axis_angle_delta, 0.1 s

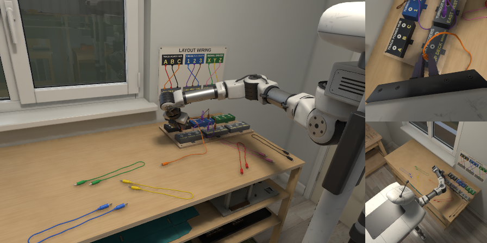R 856 111 94, 32 -55 -77, -86 -51 0, 11. Base. Camera -75 671 616, 78 -47 -41, -49 -87 7

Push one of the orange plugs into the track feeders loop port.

position: 0.0 0.0 -0.6; rotation: 0.98 -0.01 0.22 0.1; gripper: 0.0
base: 0.0 0.0 0.0
